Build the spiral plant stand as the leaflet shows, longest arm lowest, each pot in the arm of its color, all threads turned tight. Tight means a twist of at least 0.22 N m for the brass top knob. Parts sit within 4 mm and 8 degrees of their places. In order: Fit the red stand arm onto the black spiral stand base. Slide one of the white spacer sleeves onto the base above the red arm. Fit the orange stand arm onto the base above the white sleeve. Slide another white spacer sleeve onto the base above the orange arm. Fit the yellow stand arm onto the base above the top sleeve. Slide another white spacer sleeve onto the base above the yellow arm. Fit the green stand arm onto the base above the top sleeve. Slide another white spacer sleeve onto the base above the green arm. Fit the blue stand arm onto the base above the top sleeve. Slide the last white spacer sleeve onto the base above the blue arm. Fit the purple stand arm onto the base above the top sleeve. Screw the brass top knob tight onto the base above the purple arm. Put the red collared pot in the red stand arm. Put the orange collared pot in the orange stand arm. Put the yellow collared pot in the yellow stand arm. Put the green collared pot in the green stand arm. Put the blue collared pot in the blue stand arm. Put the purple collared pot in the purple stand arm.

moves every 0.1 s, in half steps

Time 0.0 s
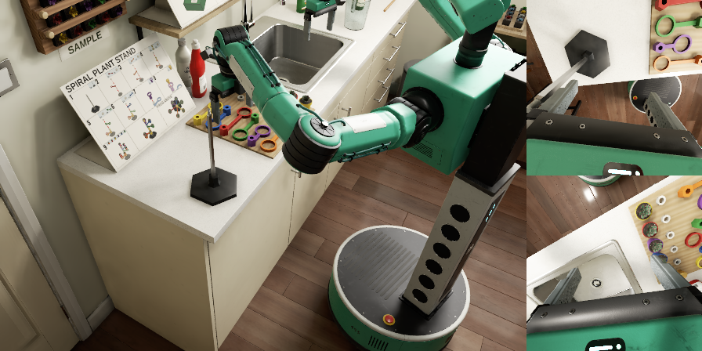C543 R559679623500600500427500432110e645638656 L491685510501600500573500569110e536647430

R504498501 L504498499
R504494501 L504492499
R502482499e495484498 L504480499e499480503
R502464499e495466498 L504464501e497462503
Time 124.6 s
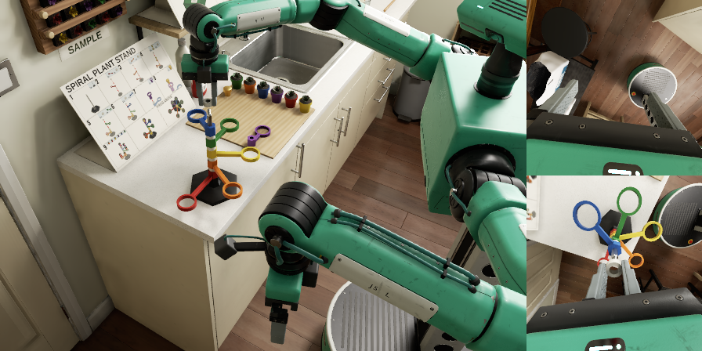C543 R474667494500600500600500501023e552621545 L520662346501600500518500598110e604625309

R503512501
R503518503
R503520503
R503530503
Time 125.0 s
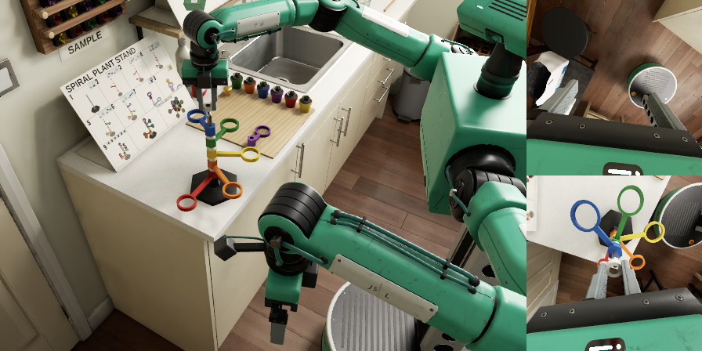C543 R474671494500600500600500501023e552623546 L520662346501600500518500598110e604625309

R504540501
R504548501
R503548501
R503542501
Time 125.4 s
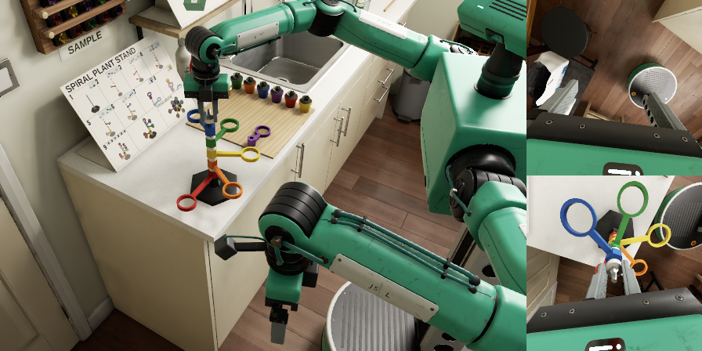C543 R474681494500600500600500501023e551627548 L520662346501600500518500598110e604625309

R503526501
R503510501
R503502501
hold
hold
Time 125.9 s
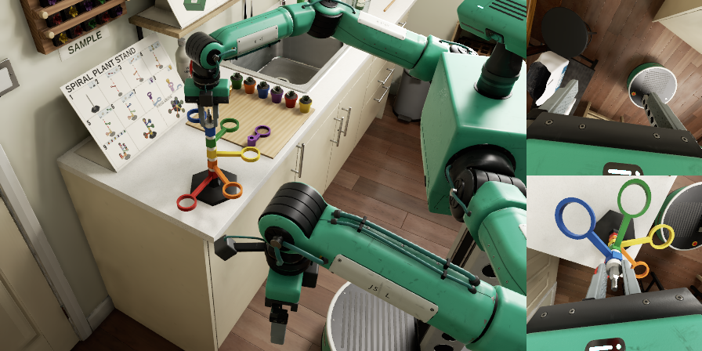C543 R474683494500600500600500501023e550629548 L520662346501600500518500598110e604625309

R503500501500500500516
hold
R503498501
hold
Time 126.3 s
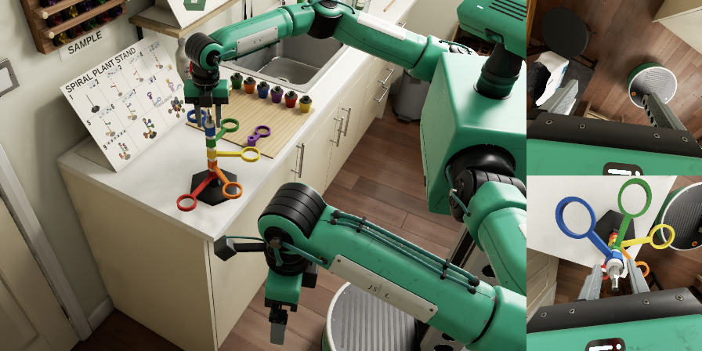C543 R474684494500600500600500501039e550629548 L520663346501600500518500598110e604625309

R503494503
R503482503
R503462503
R504430505
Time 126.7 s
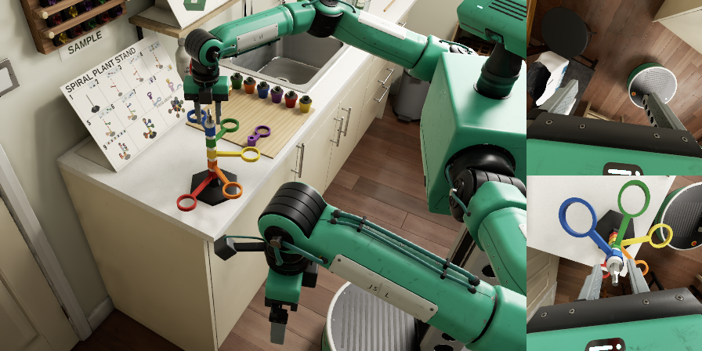C543 R474680494500600500600500501039e551627548 L520662346501600500518500598110e604625309

R507408513
R510418528
R513448544
R517498566
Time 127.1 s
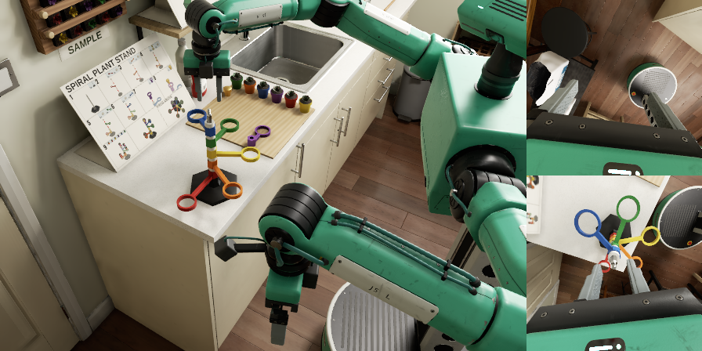C543 R475665499500600500600500501039e554620550 L520663346501600500518500598110e604625309

R519540584
R522572594
R524588593
R525596589500502500500
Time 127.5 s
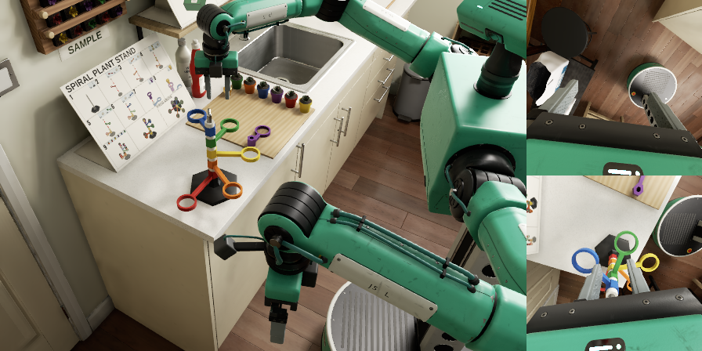C543 R480678517500600500600500501039e558625568 L520662346501600500518500598110e604625309

R527600582500502500509e525540570
R538604571
R547608562500502500500
R554610557
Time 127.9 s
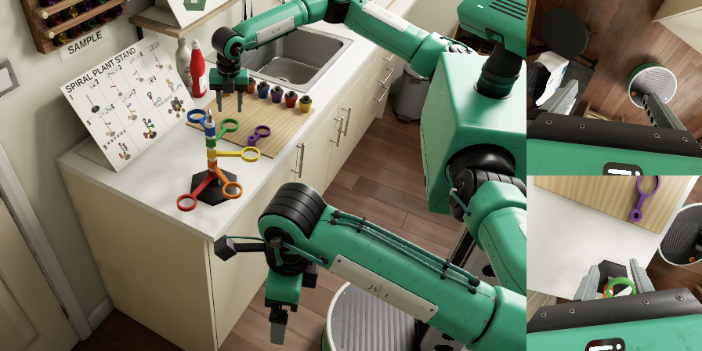C543 R487700532500600500600500500048e565634583 L520662346501600500518500598110e604625309

R557608552
R559602547
R554590540
R541568532500502500500
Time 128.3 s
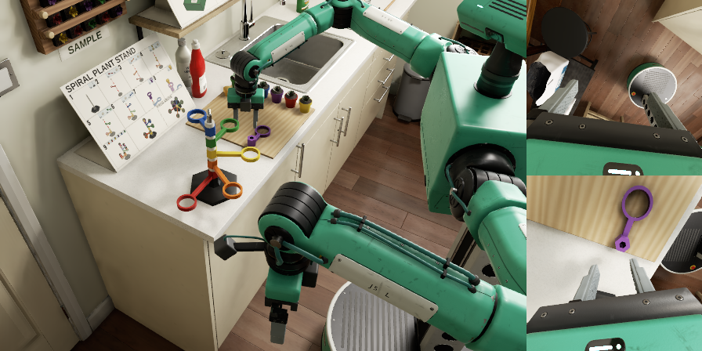C543 R499722542500600500600500500048e572643594 L520662346501600500518500598110e604625309

R526542520
R514518510
hold
hold
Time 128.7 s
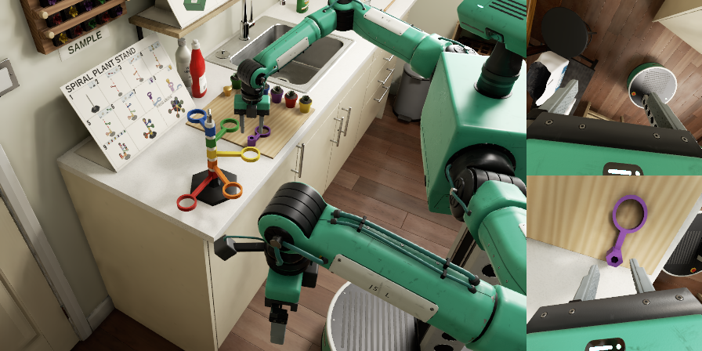C543 R502728545500600500600500499048e574646597 L520662346501600500518500598110e604625309

R501508502
R501520502
R503536501e491516493
R503544501e488516489
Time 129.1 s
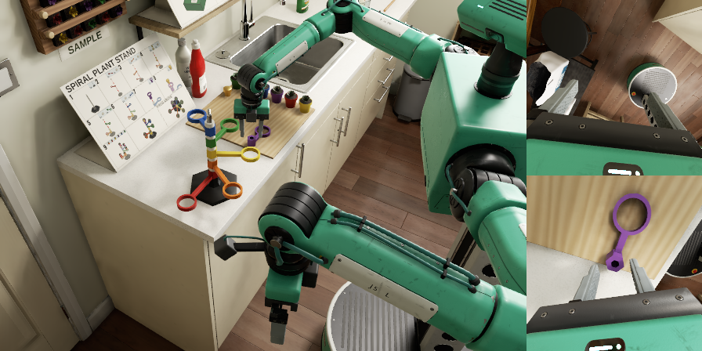C543 R502734545500600500600500499048e574648596 L520662346501600500518500598110e604625309

R503538501
R503524501
R503510501
hold
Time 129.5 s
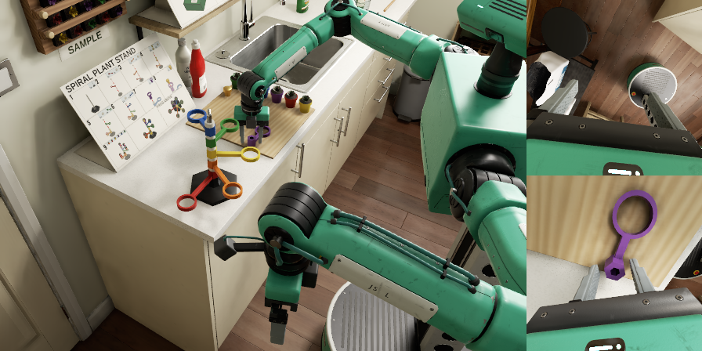C543 R502739545500600500600500499048e572650595 L520662346501600500518500598110e604625309

hold
R503500503500500500460
R503500503500500500460
R503498501500500500462
hold
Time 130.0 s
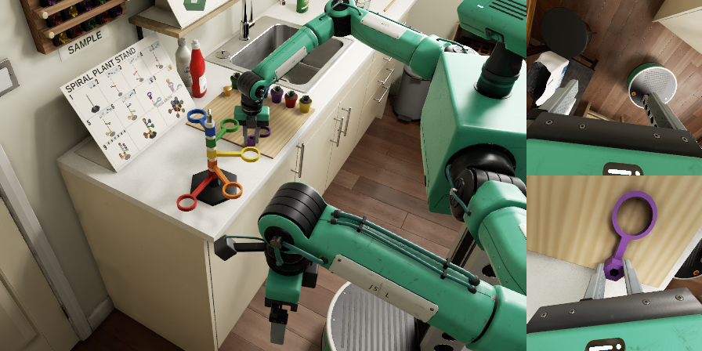C543 R502739545500600501600500499027e572650595 L520662346501600500518500598110e604625309

R503496501
R503484501
R503466501500498500500
R499436498500494500500
